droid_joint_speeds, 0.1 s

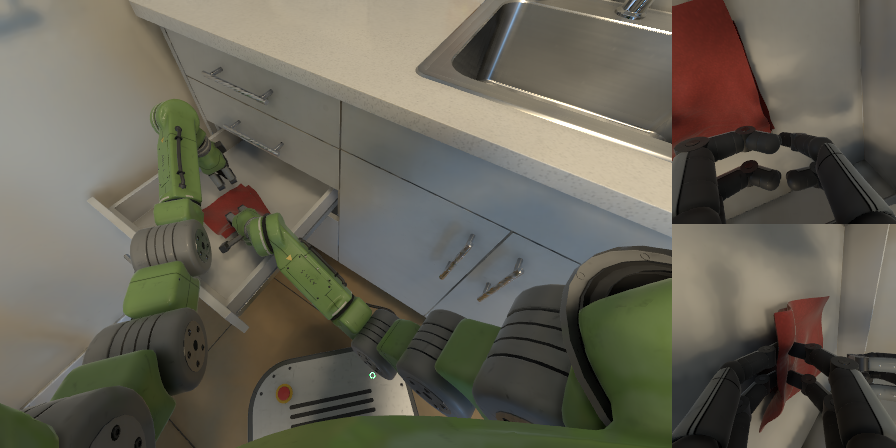R joints -39 17 -3 98 155 75 164, 561 177 504, 62 43 -66, 54 37 75, 0, tips 19 -4 146, 18 11 144, -18 8 144, -18 -6 147. L joints 4 39 28 37 42 -110 -128, 722 214 535, 24 -10 -96, 92 35 19, 0, tips 0 0 146, 18 -11 108, -18 -11 108, -18 11 108. Torso joints 317. Camera 102 -11 1150, 53 -10 -84, -17 -98 0

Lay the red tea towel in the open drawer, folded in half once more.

[0.00, -0.01, 0.03, 0.03, -0.02, 0.06, -0.02, 1.00, 0.000, -0.088, 0.065, 0.000, 0.089, 0.089, 0.000, 0.095, 0.093, 0.000, -0.104, 0.104, 0.00, 0.00, 0.00, 0.00, 0.00, 0.00, 0.00, 1.00, 0.000, 0.000, 0.000, 0.000, 0.000, 0.000, 0.000, 0.000, 0.000, 0.000, 0.000, 0.000, 0.000]
